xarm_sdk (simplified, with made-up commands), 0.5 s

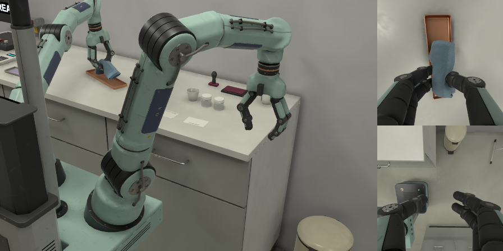R 385 -475 182, 0 0 -100, -5 -100 0, 58, tips 0 -41 177, 15 39 178, -15 39 178. L 756 470 83, 13 -5 -99, 94 -32 14, 6, tips 0 14 178, 15 -15 178, -15 -14 178. Camera -684 -843 766, 77 44 -46, 51 -86 2
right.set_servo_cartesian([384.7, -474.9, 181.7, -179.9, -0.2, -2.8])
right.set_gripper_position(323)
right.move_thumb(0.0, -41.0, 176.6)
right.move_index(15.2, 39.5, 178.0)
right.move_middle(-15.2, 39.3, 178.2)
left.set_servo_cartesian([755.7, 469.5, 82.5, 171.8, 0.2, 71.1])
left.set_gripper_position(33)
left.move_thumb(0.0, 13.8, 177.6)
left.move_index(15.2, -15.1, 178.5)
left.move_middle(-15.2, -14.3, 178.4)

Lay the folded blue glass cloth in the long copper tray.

right.set_servo_cartesian([384.6, -474.9, 181.7, -179.9, -0.2, -2.8])
right.set_gripper_position(324)
right.move_thumb(0.0, -41.2, 176.6)
right.move_index(15.2, 39.2, 177.9)
right.move_middle(-15.2, 39.5, 178.2)
left.set_servo_cartesian([756.0, 471.4, 49.5, 173.8, -0.1, 71.1])
left.set_gripper_position(0)
left.move_thumb(0.0, 1.4, 172.4)
left.move_index(15.2, -6.7, 175.7)
left.move_middle(-15.2, -5.4, 175.2)
